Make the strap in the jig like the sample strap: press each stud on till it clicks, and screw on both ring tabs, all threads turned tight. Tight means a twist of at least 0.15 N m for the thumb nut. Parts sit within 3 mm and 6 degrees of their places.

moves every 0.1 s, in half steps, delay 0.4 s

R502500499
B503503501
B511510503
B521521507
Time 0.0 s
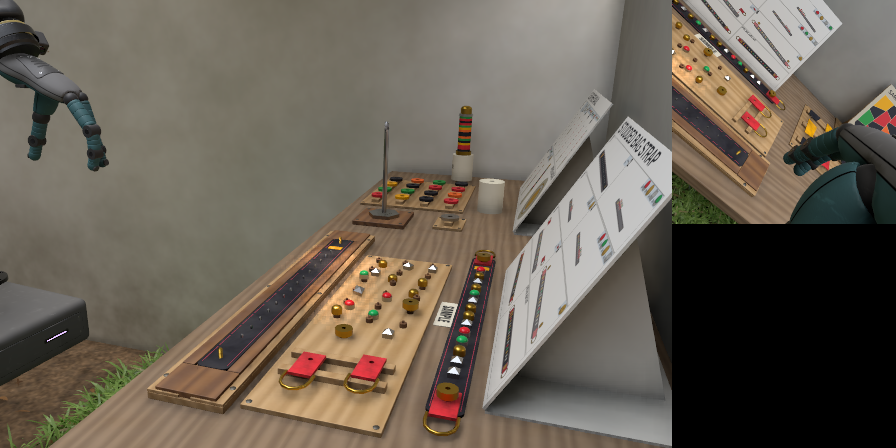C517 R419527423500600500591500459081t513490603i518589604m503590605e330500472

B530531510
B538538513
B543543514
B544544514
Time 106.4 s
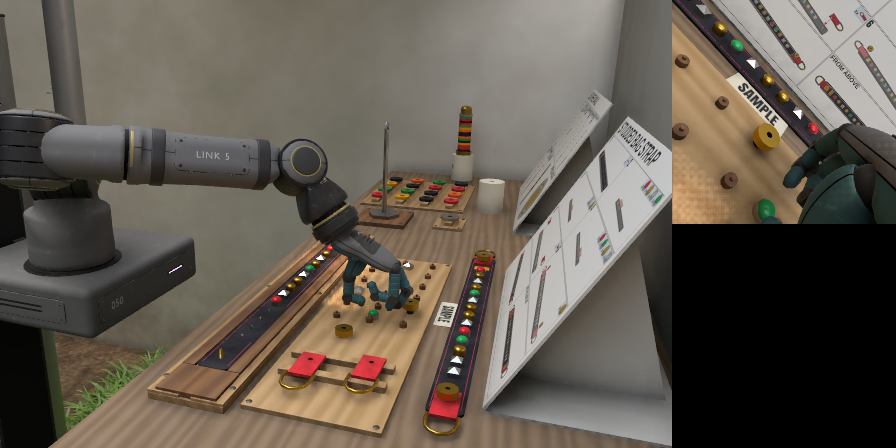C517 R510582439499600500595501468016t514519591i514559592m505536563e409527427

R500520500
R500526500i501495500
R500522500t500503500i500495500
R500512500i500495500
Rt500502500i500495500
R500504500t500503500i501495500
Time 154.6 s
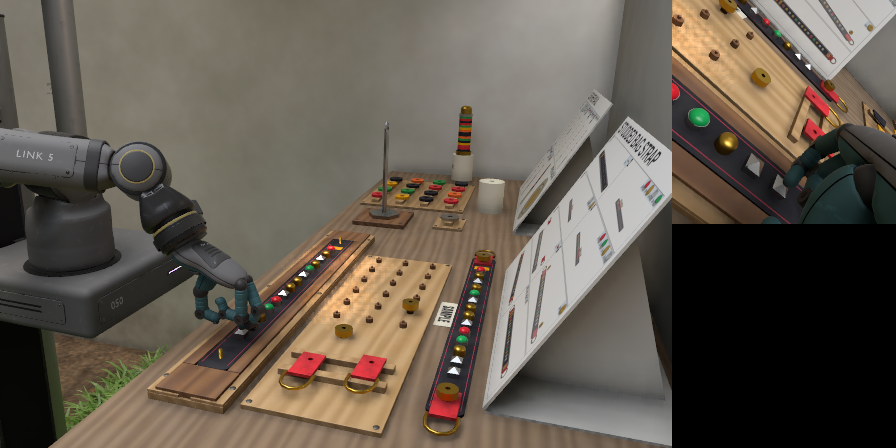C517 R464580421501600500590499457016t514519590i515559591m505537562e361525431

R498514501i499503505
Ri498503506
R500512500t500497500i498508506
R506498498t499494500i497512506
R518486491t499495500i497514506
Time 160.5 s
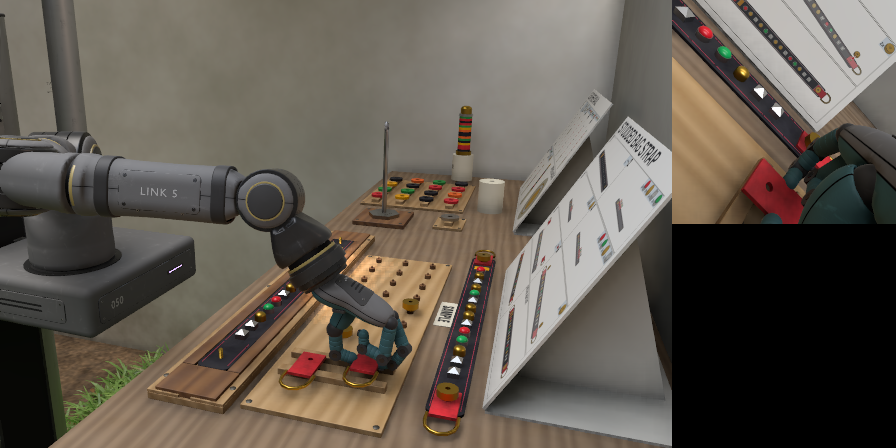C517 R505582401500600500594500466012t514521590i515556591m506537554e403533424

R371496495503498501500
R388496495
R416496496
R442498497e448510516
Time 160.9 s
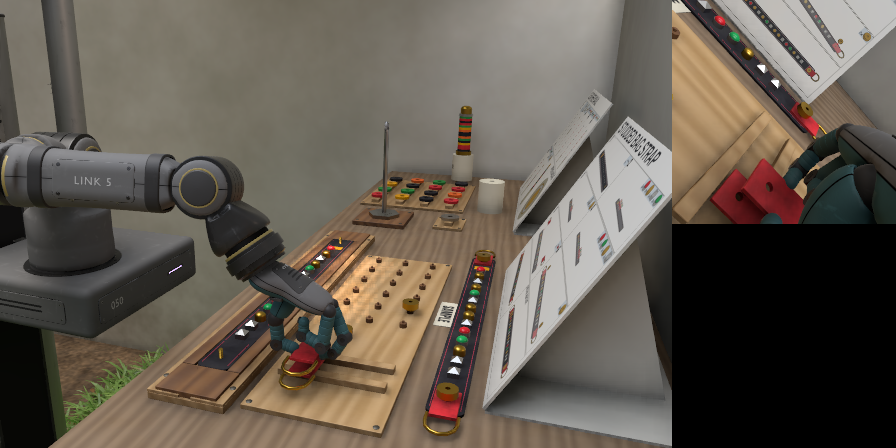C517 R487579400501600499594499467013t514521590i515556591m506538553e384531423

R470500500e476506509
Re492504503
hold
hold
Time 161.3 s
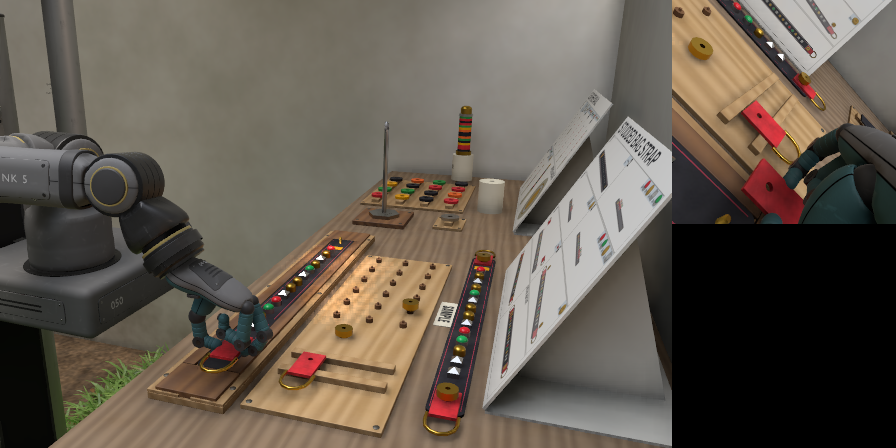C517 R467578400501600500595499468013t514521590i515556591m506538553e365531428

R501504510500496500500
R502506518500494500500
R503510520500494500500
R503512516
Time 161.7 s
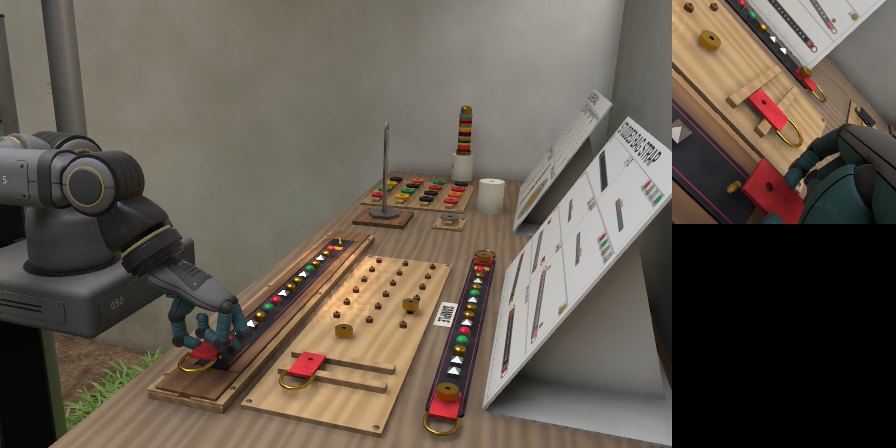C517 R463578400500600500595500468013t514521590i515556591m506538553e362532429

R503514508
R501514504500498500500
R501516502
R501518502
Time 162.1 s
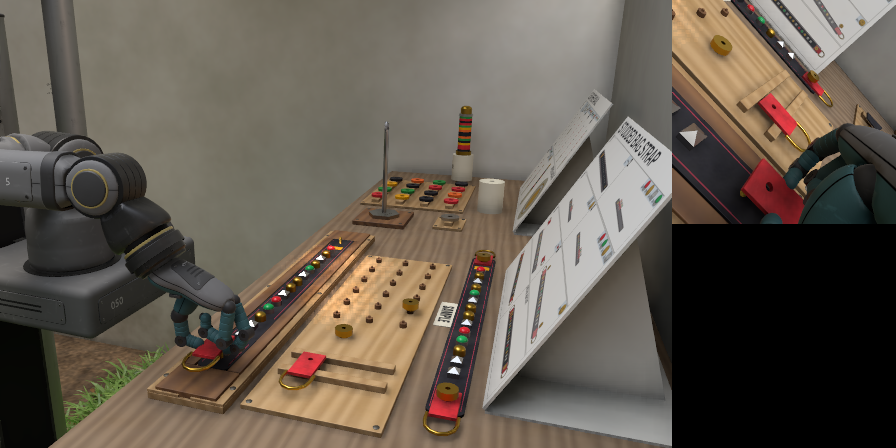C517 R463579403500600500595500470013t514521590i515556591m506538553e362532429

R502514499
hold
hold
hold
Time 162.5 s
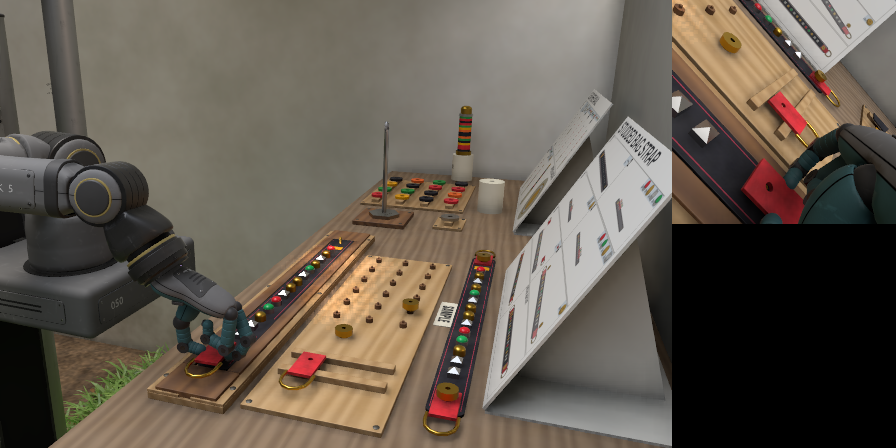C517 R463582404500600500596500471013t514521590i515556591m506538553e362532429

Rt501506498i501492497
Rt500502499i500497499
Rt500499500i500501500
Ri500501500
R500500500t499498500i500501500
